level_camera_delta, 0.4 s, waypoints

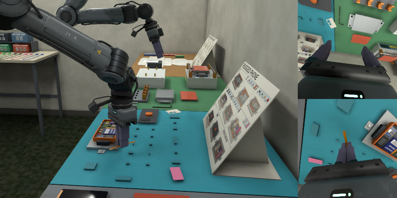R -80 399 778, 0 100 0, -59 0 81, 6. L 56 202 1327, 34 94 -2, 7 0 100, 94. Base. Camera 458, 0 31 95, 100 -1 0

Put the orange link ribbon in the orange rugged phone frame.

R440500605500431500501 L500500500500500500500 B500500500
